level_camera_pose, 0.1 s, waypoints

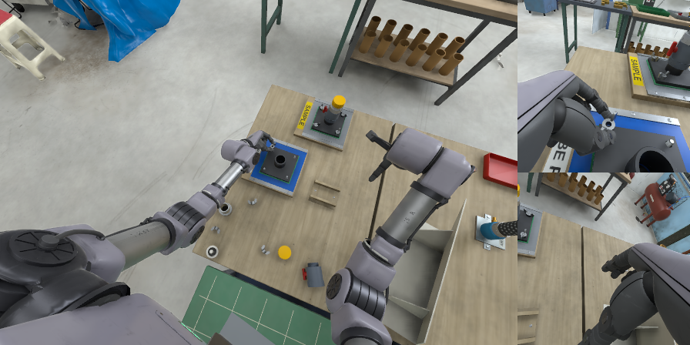R 367 607 251, -4 99 -13, 80 11 59, 96, tips 15 -12 123, 26 105 124, 5 106 125, -16 106 122, -40 102 103. L 53 860 451, 67 74 -6, 0 -8 -100, 3, tips 15 -35 124, 22 -63 125, 5 -44 66, -12 -42 58, -27 -39 53. Base. Camera 924, 0 93 36, 100 0 0
R592652313496599487580511559096t500500500i500500500m500500500r500500500l500500500 L513715363567574494500492400003t500500500i500500500m500500500r500500500l500500500 B500500500

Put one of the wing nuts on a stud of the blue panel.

L514719363562578496501495400000t500495499i500505499m500499499
